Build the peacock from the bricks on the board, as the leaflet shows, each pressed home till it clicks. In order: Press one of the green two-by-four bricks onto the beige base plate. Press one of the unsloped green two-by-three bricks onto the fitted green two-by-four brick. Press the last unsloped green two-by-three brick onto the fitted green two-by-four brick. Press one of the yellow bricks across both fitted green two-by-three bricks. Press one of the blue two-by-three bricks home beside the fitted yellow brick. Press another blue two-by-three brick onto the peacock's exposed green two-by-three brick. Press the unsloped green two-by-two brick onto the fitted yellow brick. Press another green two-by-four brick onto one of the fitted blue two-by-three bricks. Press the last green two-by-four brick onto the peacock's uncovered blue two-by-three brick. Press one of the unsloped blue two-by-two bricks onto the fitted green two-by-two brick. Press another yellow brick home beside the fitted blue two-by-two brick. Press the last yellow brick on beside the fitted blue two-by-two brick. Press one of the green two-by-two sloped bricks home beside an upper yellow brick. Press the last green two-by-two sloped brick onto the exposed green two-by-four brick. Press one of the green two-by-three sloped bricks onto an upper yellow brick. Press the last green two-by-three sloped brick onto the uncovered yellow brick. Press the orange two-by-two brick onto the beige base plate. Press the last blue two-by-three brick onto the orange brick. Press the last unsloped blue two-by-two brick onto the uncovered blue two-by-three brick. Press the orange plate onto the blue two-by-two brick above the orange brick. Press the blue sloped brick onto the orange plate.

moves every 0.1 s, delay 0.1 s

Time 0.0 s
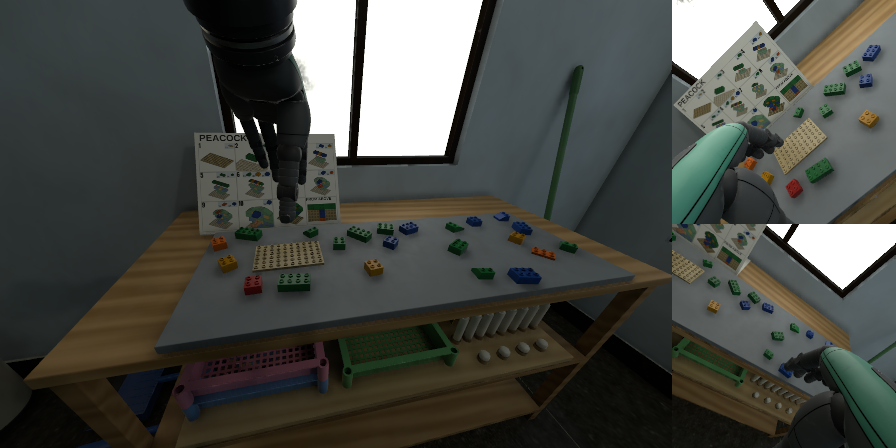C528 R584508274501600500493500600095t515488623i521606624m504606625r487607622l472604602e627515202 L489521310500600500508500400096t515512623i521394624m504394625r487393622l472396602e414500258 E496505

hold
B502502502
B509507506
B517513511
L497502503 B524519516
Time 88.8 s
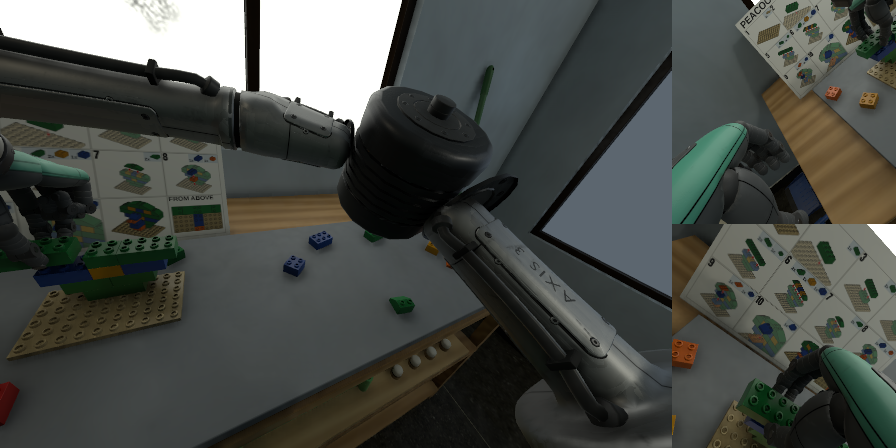C532 R424555302500600500457500590025t515525624i525565625m507565625r490543556l478542551e519510294 L382529226500600500538500407053t515487625i521419625m504419626r488418622l473416609e399539143 E472512

R505503503
R503503501
R501503500
R500502500
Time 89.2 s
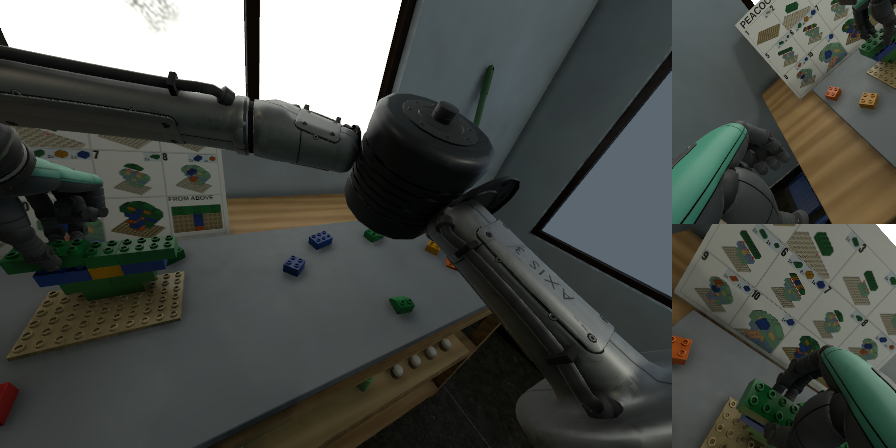C532 R425557302500600499458501591025t515525624i525565625m507565625r490543556l478542551e520511295 L382529226500600500538500407053t515487625i521419625m504419626r488418622l473416609e399539143 E472512

R501503500
R501505500
R502507501
R502510502500500499500
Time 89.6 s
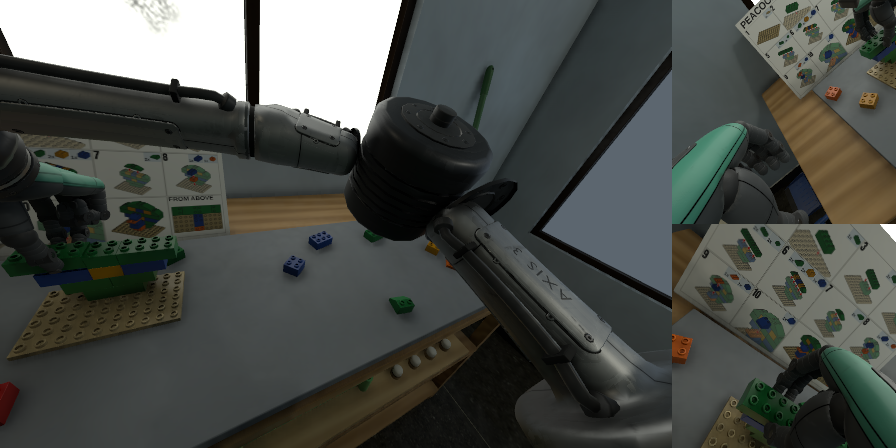C532 R425558303500600500457500591025t516525624i525565625m507565625r490543556l478542551e520512295 L382529226500600500538500407053t515487625i521419625m504419626r488418622l473416609e399539144 E472512

R503513502e499502501
hold
R502510502
Rt502531489i497484495
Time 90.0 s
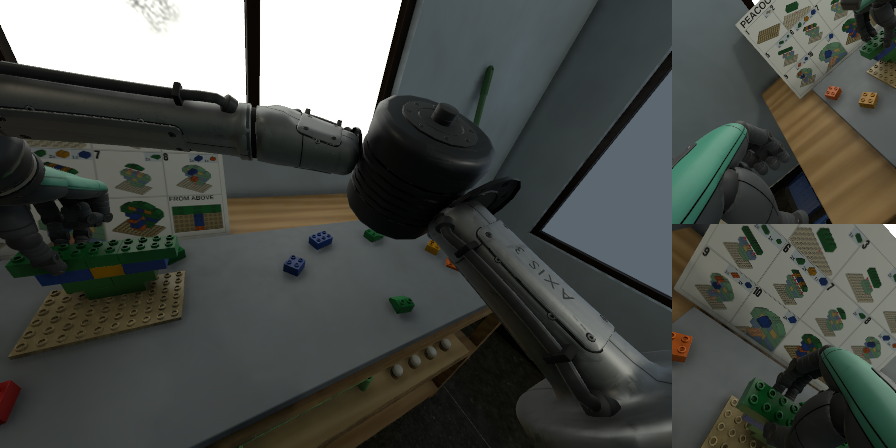C532 R425558303500600500457500590025t516524624i525565625m507565625r490543556l478542551e520511296 L382529226500600500538500407053t515487625i521419625m504419626r488418622l473416609e399539144 E472512

hold
R502509502t501524493i498488496m499489496
R502506501t500508498i499496499m500496499
R501502500500500500500t500499500i500501500m500501500
R500501500t500499500i500501500m500501500
R500498499t500499500i500502500m500502500
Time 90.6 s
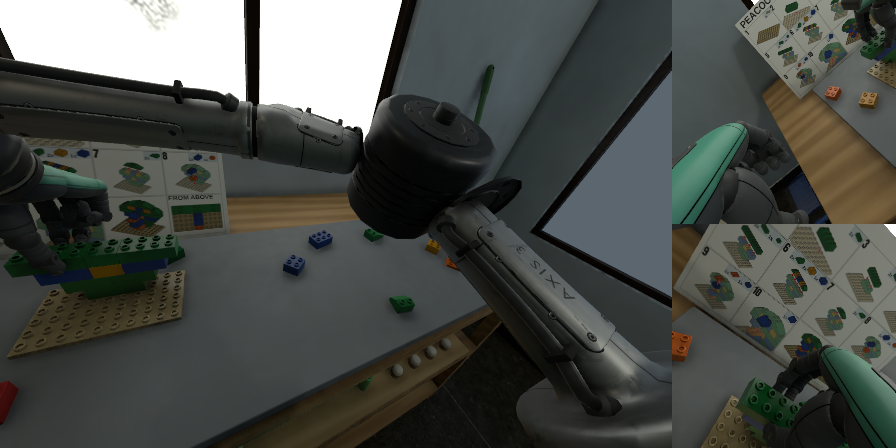C532 R426558302500600500457500590029t516522624i525566625m507566625r490543556l478542551e520511295 L382529226500600500538500407053t515487625i521419625m504419626r488418622l473416609e399539143 E472512

R499489499t500499500i500502500m500502500
R499480499t500496500i500507500m500506500r500499501l500499501
R503470502t500490500i500511500m500511500r500497503l500498504
R510465506t499490500i499512500m500512500r500498506l500499503e509484498
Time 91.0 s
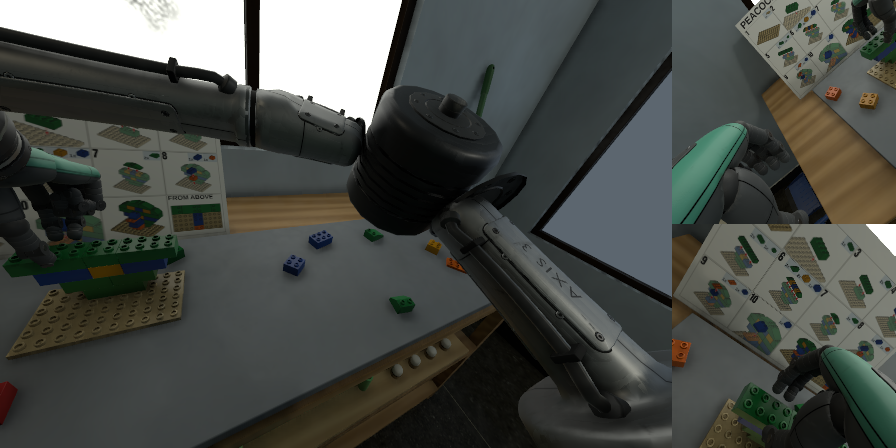C532 R426551302500600500457500590039t516518624i525573626m507572625r490541557l478541552e521509294 L382529226500600500538500407053t515487625i521419625m504419626r488418622l473416609e399539144 E472512

R525475516t499494500r500499504l501499506e524486507
R540490524m499504500r500500503
R550502531r500500502l501499504
R554508533r500500502l500500502
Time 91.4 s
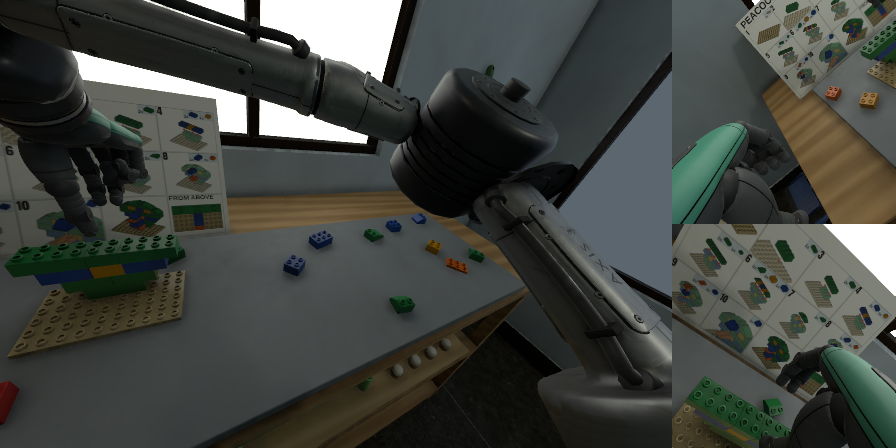C532 R441544312499600500457500590053t515512624i524581625m506581625r490540562l479539558e536506300 L382529226500600500538500407053t515487625i521419625m504419626r488418622l473416609e399539144 E472512

R555509534r500500502e554509515
R555509533500501499500r500500502l500500501e555508509
R556509533r500500502e554510505
R556509534r500500502e554513501
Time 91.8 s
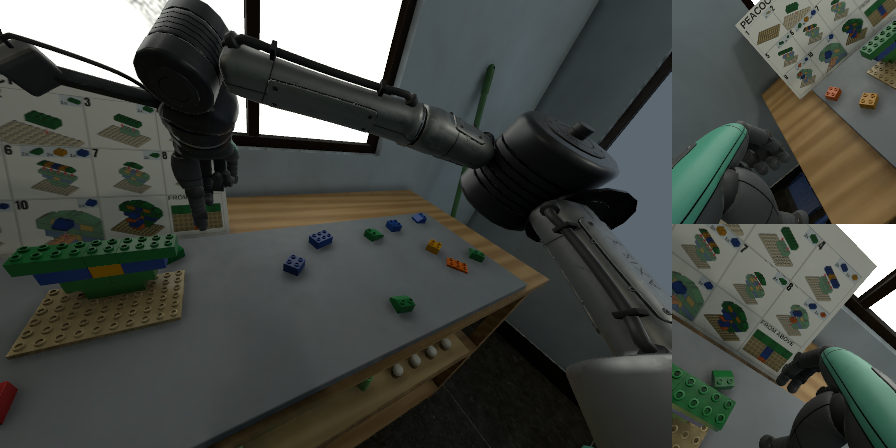C532 R465549326500600500458500591053t515512624i524581625m506581625r490540565l479539560e560510305 L382529226500600500538500407053t515487625i521419625m504419626r488418622l473416609e399539144 E472512

R556508534e552513497
R556511533e550516493
R556510533e546516490
R556509533e543515487
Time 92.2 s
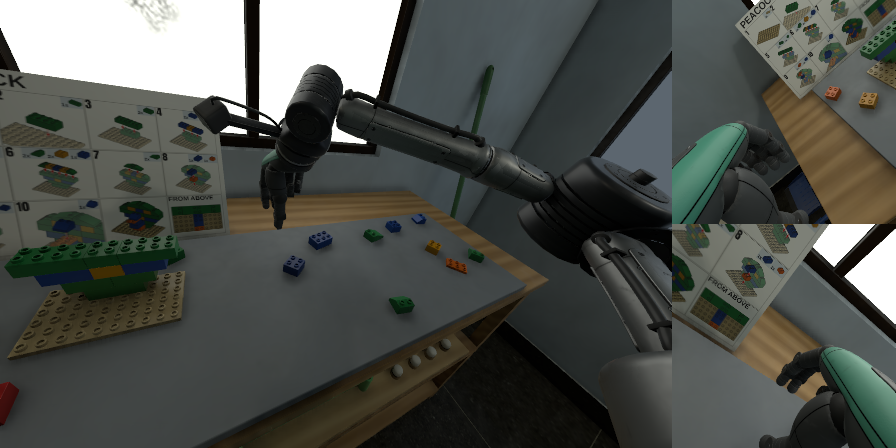C532 R492553343500600500458500591053t515512624i524581625m506581625r490540566l479539560e582517303 L382529226500600500538500407053t515487625i521419625m504419626r488418622l473416609e399539143 E472512

R556509533e539515485
R556508534500501500500e534514484
R556509534e531513483
R556509533
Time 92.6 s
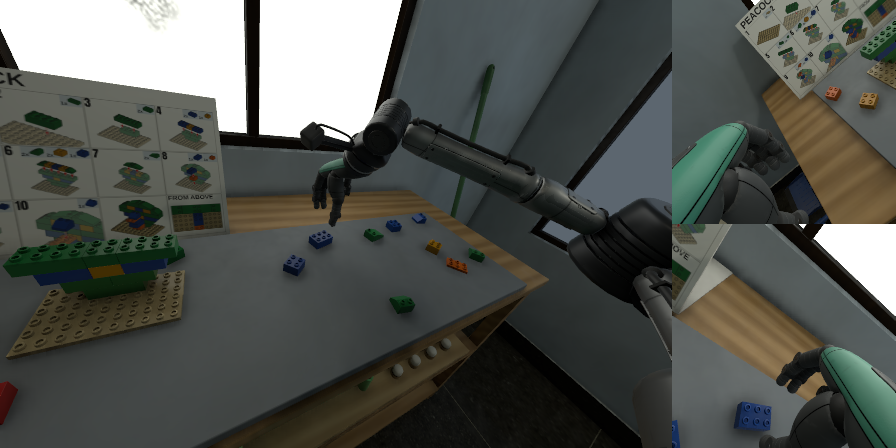C532 R513557356499600500458500591053t515512624i524581625m506581625r490540566l479539560e598523296 L382529226500600500538500407053t515487625i521419625m504419626r488418622l473416609e399539143 E472512

R556510533
R555510533501501499500
R555509533
R556509532
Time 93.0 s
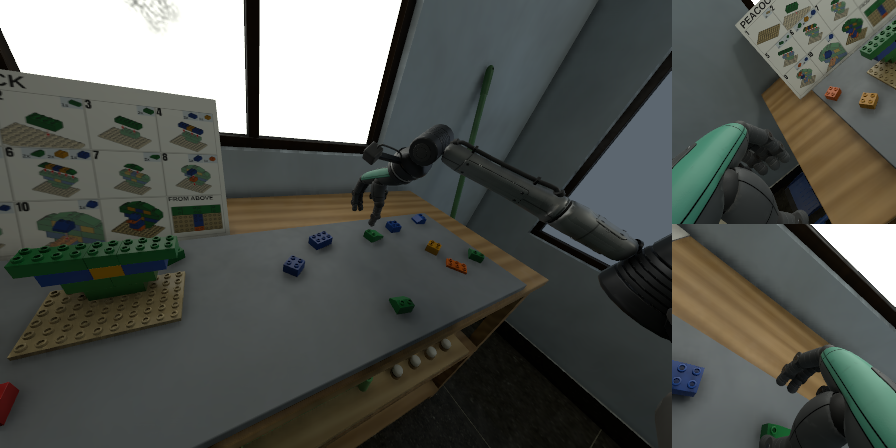C532 R537561370500600500459500591053t515512624i524581625m506581625r490540566l479539560e606528290 L382529226500600500538500407053t515487625i521419625m504419626r488418622l473416609e399539143 E472512

R554509531
R549508529e504500497
R536505522
R523502513
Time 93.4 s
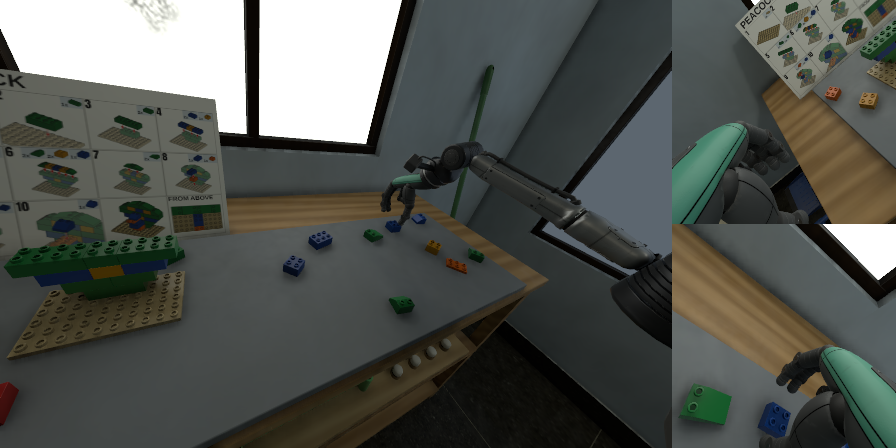C532 R557564383499600500459500591053t515512624i524581625m506581625r490540566l479539560e608529288 L382529226500600500538500407053t515487625i521419625m504419626r488418622l473416609e399539143 E472512

R511502505
hold
hold
hold
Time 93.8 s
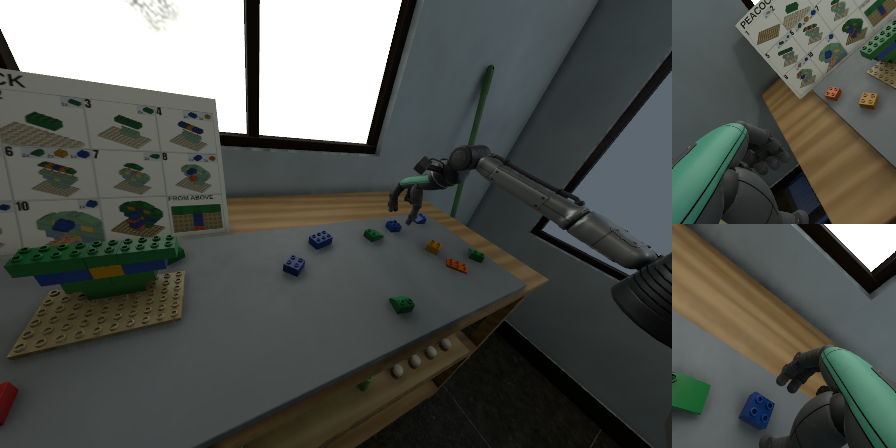C532 R560565384500600500459500591053t515512624i524581625m506581625r490540566l479539560e608529288 L382529226500600500538500407053t515487625i521419625m504419626r488418622l473416609e399539143 E472512

R496507499
R493514499500499500500
R495516499
R498514499500499500500
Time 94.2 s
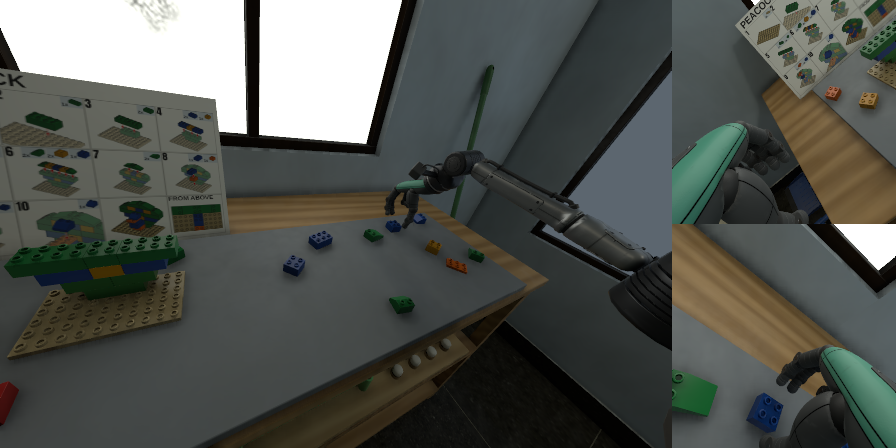C532 R558570384500600500458500591053t515512624i524581625m506581625r490540566l479539560e608530289 L382529226500600500538500407053t515487625i521419625m504419626r488418622l473416609e399539143 E472512

R501512499
R501509500
R500505500
hold
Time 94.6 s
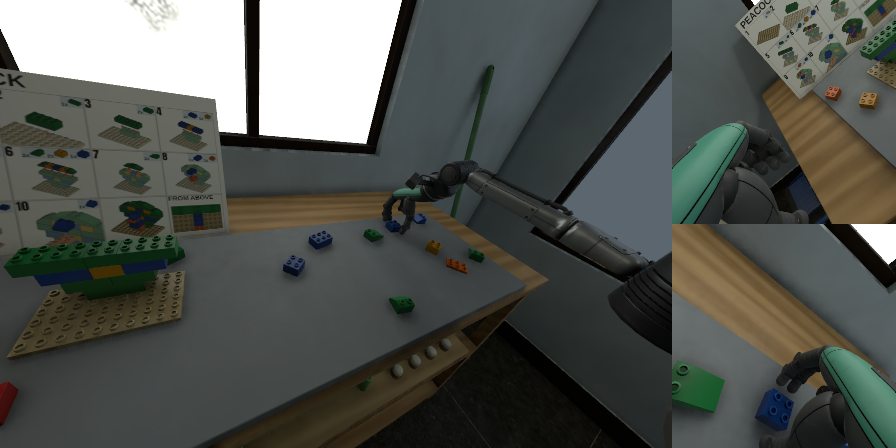C532 R558574384500600500458500591053t515512624i524581625m506581625r490540566l479539560e608531288 L382529226500600500538500407053t515487625i521419625m504419626r488418622l473416609e399539143 E472512

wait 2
Rt500505500i500495500m500495500
hold
Rt500505500i500495500
Rt500504500i500495500m500496500
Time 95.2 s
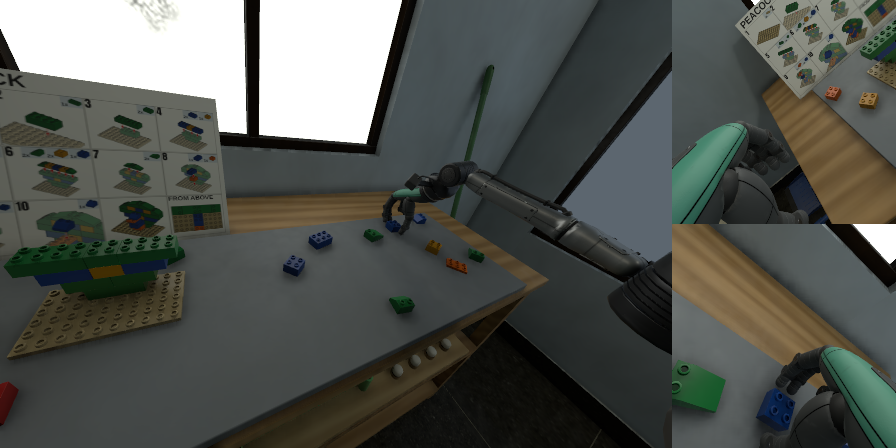C532 R558574384500600500458500591045t515516625i524577625m506577625r490540566l479539560e608531288 L382529226500600500538500407053t515487625i521419625m504419626r488418622l473416609e399539143 E472512

Rt500504500i500495500m500496500
Rt500504500i500495500m500496500
Rt500504500i500495500m500496500
Rt500504500i500495500m500496500
